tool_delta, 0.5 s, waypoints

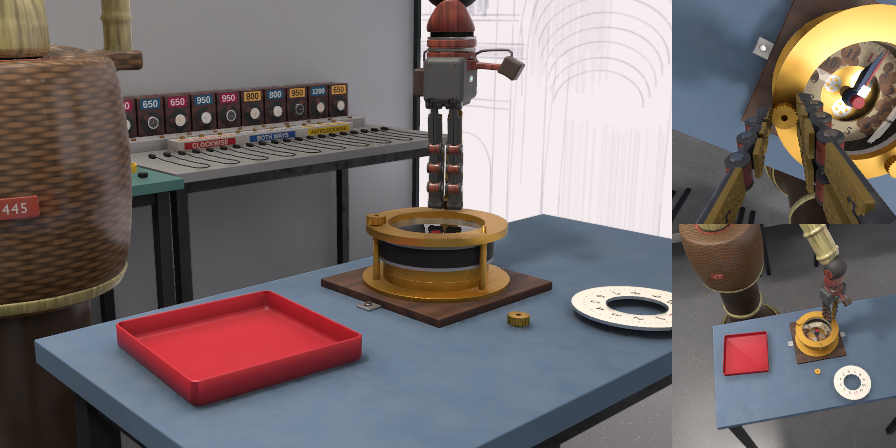R 149 222 1112, 0 100 0, -37 0 -93, 24. Camera 334, 0 23 97, 100 1 0

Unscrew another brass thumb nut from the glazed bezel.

R500500500500500551508
